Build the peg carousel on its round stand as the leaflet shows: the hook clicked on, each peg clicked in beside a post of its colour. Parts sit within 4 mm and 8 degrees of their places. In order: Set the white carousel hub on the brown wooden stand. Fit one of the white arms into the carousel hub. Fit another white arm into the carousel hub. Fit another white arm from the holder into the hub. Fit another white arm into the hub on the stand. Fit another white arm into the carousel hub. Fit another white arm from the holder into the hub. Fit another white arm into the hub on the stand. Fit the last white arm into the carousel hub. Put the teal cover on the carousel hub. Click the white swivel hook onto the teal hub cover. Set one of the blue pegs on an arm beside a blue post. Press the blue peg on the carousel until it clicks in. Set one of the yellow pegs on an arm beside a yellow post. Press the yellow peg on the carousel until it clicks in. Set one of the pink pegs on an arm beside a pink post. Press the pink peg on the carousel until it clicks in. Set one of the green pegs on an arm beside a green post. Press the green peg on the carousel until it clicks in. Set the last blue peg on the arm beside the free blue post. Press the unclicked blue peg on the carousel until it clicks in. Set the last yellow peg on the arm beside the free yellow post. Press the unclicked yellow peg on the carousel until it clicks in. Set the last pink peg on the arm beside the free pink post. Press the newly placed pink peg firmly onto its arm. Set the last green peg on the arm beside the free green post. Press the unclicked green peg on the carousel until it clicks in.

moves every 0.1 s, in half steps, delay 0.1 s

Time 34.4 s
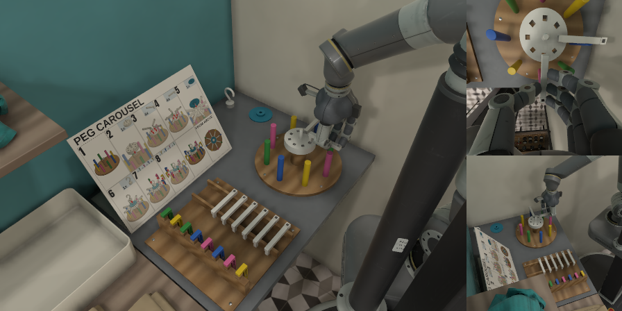C545 R561672436506599508564490576005t500484675i530513678m500513677r470513678e593549357

R500500500
hold
hold
R500502500503500499500
R500508500
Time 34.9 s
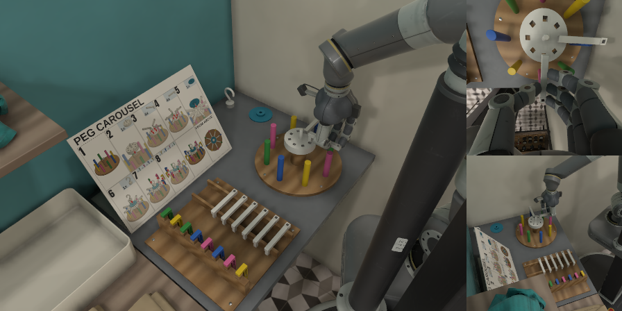C545 R561672436506599508564489576005t500484675i530513678m500513677r470513678e593549357

R500510500503500499500
R500510500t500529484i500481491
R500510500
R501510498
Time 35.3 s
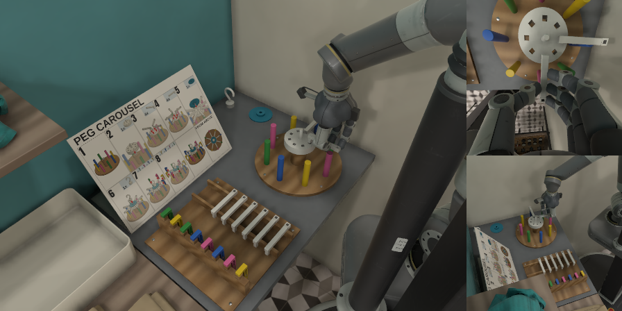C545 R561674436507599510564488576005t500484675i530512678m500513677r470513678e592549357

R501512498
R500510500
R500510500
R500510500
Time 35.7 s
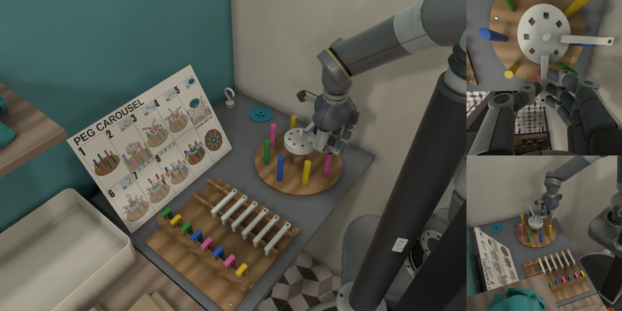C545 R561677436507599510564488576005t500484675i530512678m500513677r470513678e592549358

R500510500
R500510500
R500508500
hold
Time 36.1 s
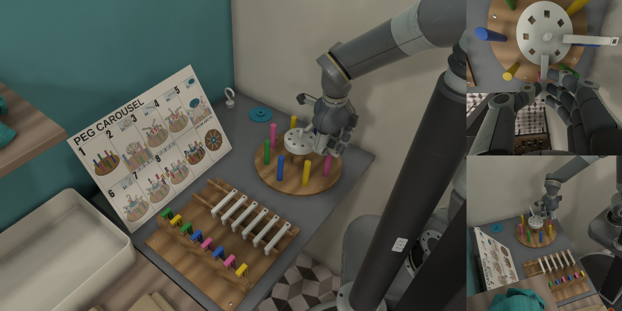C545 R561679436507599510564488576005t500484675i530512678m500513677r470513678e591549360

hold
Rt500515493i500490496m500492497r500491496
R502500501t500501500i500499500m500499500r500499500
Rt500499500i500501500m500501500r500501500
R500496500500498500500t500498500i500503500m500503500r500503500
R500478500500496500500t500497500i500504500m500504500r500504500
R493460496500490500500
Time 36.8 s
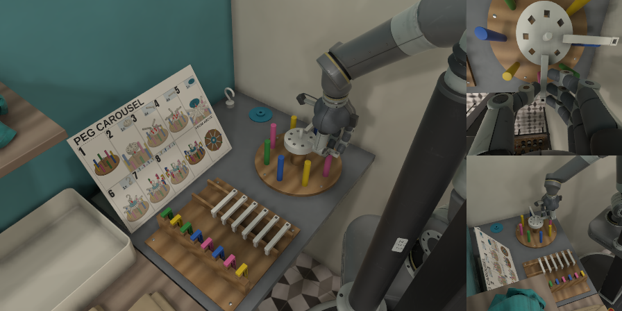C545 R561679436507599510563488576010t500481676i530514678m500515678r470515679e591549360

R462458485500472500500i500503500r500503500
R427470474497454501500m500502500r500503500
R404486467496446500500i500502500
R395496462496446500500
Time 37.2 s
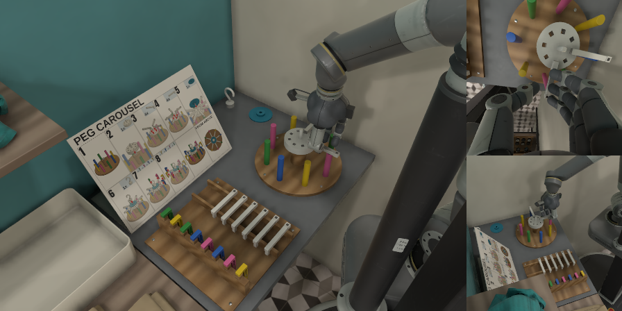C545 R553671433505599511547489588015t500479676i530518678m500518678r470519679e592548355

R393500461496446500500m500501500
R393500461497446501500
R395502462499446502500
R395500462499448502500
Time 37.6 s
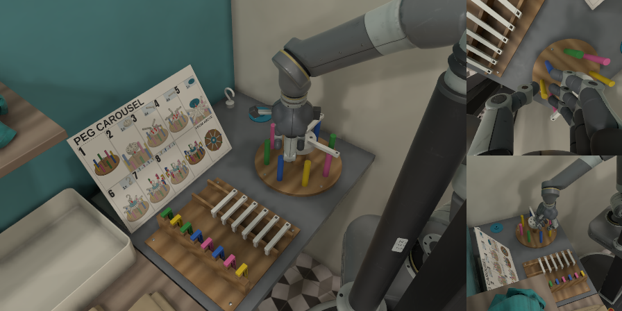C545 R529670425501600509507491599017t500479676i530519678m500519678r470520679e587550358

R393500461499448502500
R393502461499446502500e458514520
R398510461501442503500e455516522
R403522464501440503500e453520528
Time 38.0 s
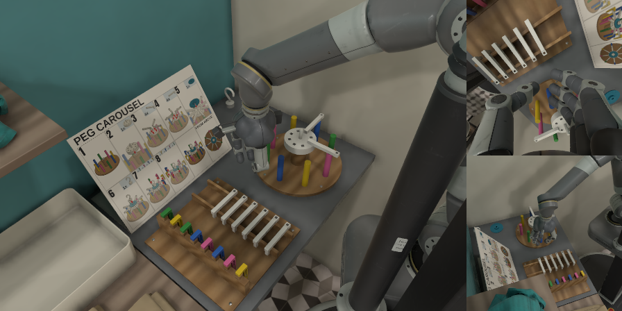C545 R505671416498600508466491594017t500479676i530519678m500519678r470520679e579552364

R432552477501442503500
R465578489501446503500
R489574496501464503500
R500552500501484503500
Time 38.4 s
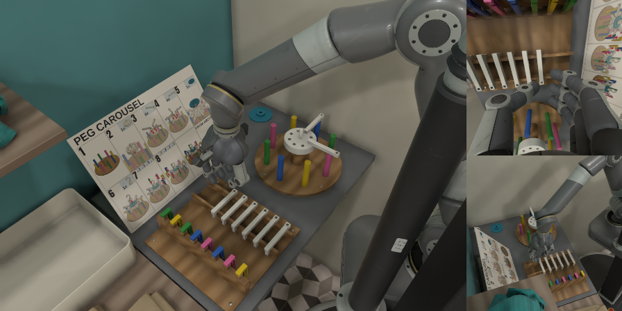C545 R489681410494600507429491570017t500479676i530519678m500519678r470520679e569557371

R503526499501494503500
hold
hold
R502500501
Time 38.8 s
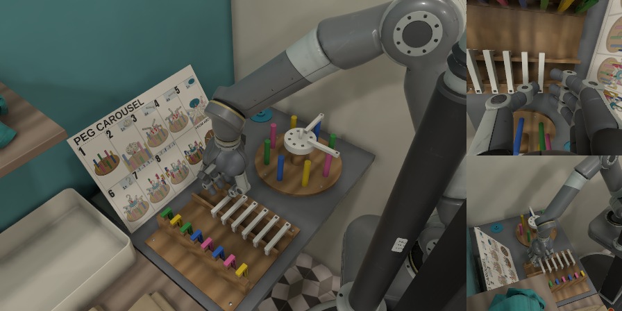C545 R489689410492599506424490564017t500479676i530519678m500519678r470520679e566559374

hold
hold
R502514501
R502530501
R499534502
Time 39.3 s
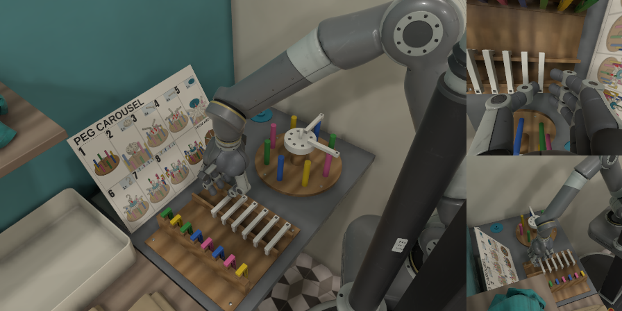C545 R489690410492599507424490564017t500479676i530519678m500519678r470520679e566560375

R496530502
R495524504
R495516504
R496508502
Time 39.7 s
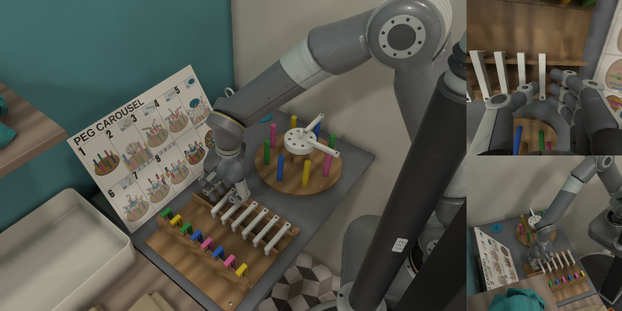C545 R489697411492599506424490564017t500479676i530519678m500519678r470520679e563562378

hold
hold
Rt500504500i500495499m500496500r500495499
Rt500505500i500494499r500494499
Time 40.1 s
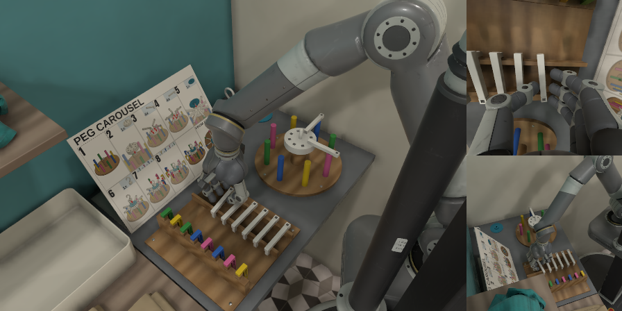C545 R488698411492599507424490564017t500479676i530519678m500519678r470520679e562563378

R500500500i500495500m500495500r500494500
Rt500505500i500496500m500495500r500495500
Rt500499500i500501500m500495500r500501500
R500498500t500506498i500497499m500498499r500497499
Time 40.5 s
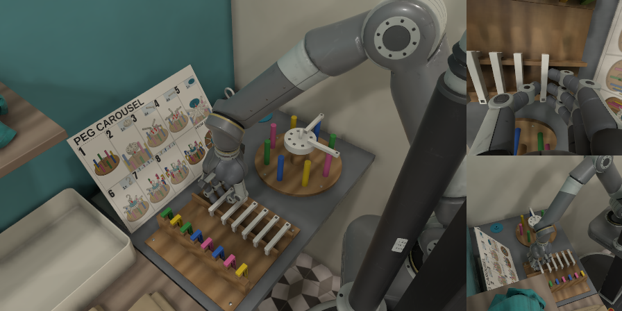C545 R488698411492599507424490564009t500482676i530514678m500514678r470515679e562563378

R500480500t500518492i500491496m500492496r500490496
R502454501500496500500t500529485i500485494m500486494r500484494
R502424501500478500500t500531483i500483493m500484493r500483493
R504404505499460497500m500483493r500483493
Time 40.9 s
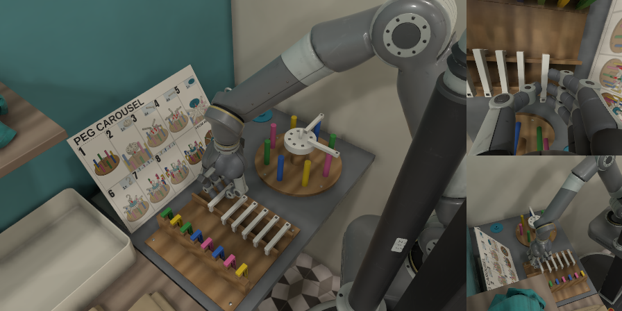C545 R488691411492599506422490561006t500484675i530514678m500514678r470514678e564561377

R512400519499446497500
R521406531499438497500
R536428553498438496500
R548450572498438496500
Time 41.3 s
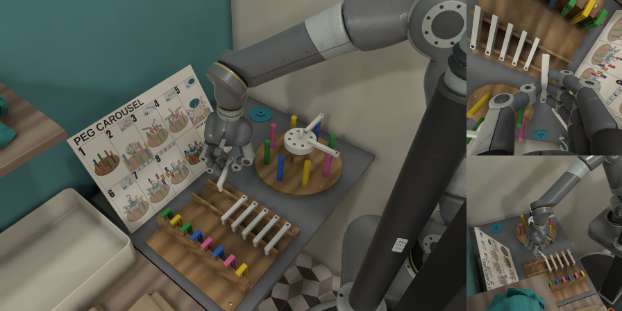C545 R492670416491600503403491524005t500484675i530513677m500513678r470514678e575556373

R557474584499440497500
R563490590498444499500
R567498595498446499500
R566500597500448500500
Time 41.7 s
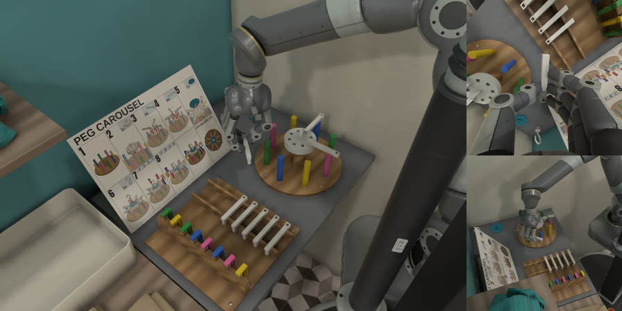C545 R505665435492600498402492480005t500484675i530513677m500513678r470514678e581557379

R566500594499448502500
R566500594499446502500
R565508591499446502500
R558516583499448502500
